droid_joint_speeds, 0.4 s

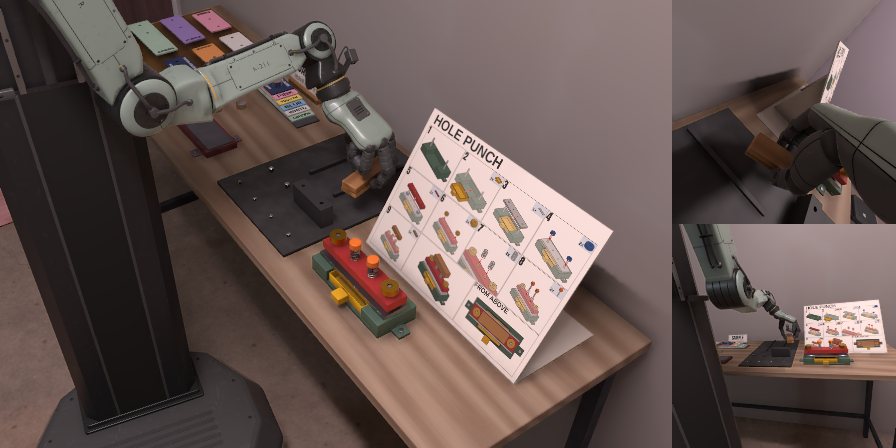R joints -107 11 81 -36 -87 82, 49 508 75, -1 0 -100, 91 42 -1, 30, tips 20 32 148, 31 81 150, 8 81 150, -13 49 70. Torso joints 815. Base. Camera 1073 6 921, -70 30 -65, 39 92 0

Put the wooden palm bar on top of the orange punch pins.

[0.21, -0.53, 0.93, 0.32, 0.33, -1.24, 0.87, 0.000, 0.000, 0.000, 0.000, 0.000, 0.000, 0.000, 0.000, 0.000, 0.000, 0.007, -0.006, 0.000, 0.000, 0.000, 0.000]
